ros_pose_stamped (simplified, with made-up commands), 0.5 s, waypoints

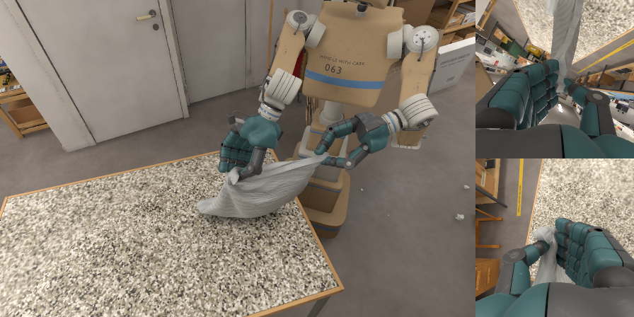R 774 -236 428, 49 -31 -82, -70 -70 -15, 3, tips 0 -18 179, 43 11 183, 14 11 183, -14 11 183, -43 11 183. L 634 -11 441, 40 -79 -47, 66 61 -45, 1, tips 0 25 180, 43 -2 183, 14 -2 183, -14 -3 183, -43 -2 183. Camera 1260 -39 1049, -63 -25 -74, -35 94 -3
right_pose: {position: {x: 0.7742, y: -0.2357, z: 0.4278}, orientation: {x: 0.873, y: -0.383, z: 0.298, w: 0.044}}
right_gripper: {position: 0.0035}
right_thumb: {thumb_x: 0.0000, thumb_y: -0.0180, thumb_z: 0.1787}
right_index: {index_x: 0.0427, index_y: 0.0113, index_z: 0.1829}
right_middle: {middle_x: 0.0142, middle_y: 0.0113, middle_z: 0.1830}
right_ring: {ring_x: -0.0142, ring_y: 0.0113, ring_z: 0.1829}
right_little: {little_x: -0.0427, little_y: 0.0113, little_z: 0.1829}
left_pose: {position: {x: 0.6340, y: -0.0112, z: 0.4406}, orientation: {x: 0.239, y: 0.823, z: -0.375, w: 0.355}}
left_gripper: {position: 0.0014}
left_thumb: {thumb_x: 0.0000, thumb_y: 0.0247, thumb_z: 0.1799}
left_index: {index_x: 0.0427, index_y: -0.0025, index_z: 0.1832}
left_middle: {middle_x: 0.0142, middle_y: -0.0025, middle_z: 0.1832}
left_ring: {ring_x: -0.0142, ring_y: -0.0025, ring_z: 0.1832}
left_little: {little_x: -0.0427, little_y: -0.0025, little_z: 0.1832}

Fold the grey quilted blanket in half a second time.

right_pose: {position: {x: 0.8046, y: -0.2500, z: 0.5293}, orientation: {x: 0.822, y: -0.408, z: 0.398, w: 0.003}}
right_gripper: {position: 0.0000}
right_thumb: {thumb_x: 0.0000, thumb_y: -0.0139, thumb_z: 0.1768}
right_index: {index_x: 0.0427, index_y: 0.0088, index_z: 0.1820}
right_middle: {middle_x: 0.0142, middle_y: 0.0088, middle_z: 0.1820}
right_ring: {ring_x: -0.0142, ring_y: 0.0088, ring_z: 0.1820}
right_little: {little_x: -0.0427, little_y: 0.0088, little_z: 0.1820}
left_pose: {position: {x: 0.6679, y: -0.0228, z: 0.5428}, orientation: {x: 0.304, y: 0.771, z: -0.316, w: 0.462}}
left_gripper: {position: 0.0000}
left_thumb: {thumb_x: 0.0000, thumb_y: 0.0149, thumb_z: 0.1769}
left_index: {index_x: 0.0427, index_y: 0.0016, index_z: 0.1820}
left_middle: {middle_x: 0.0142, middle_y: 0.0016, middle_z: 0.1820}
left_ring: {ring_x: -0.0142, ring_y: 0.0016, ring_z: 0.1820}
left_little: {little_x: -0.0427, little_y: 0.0016, little_z: 0.1820}
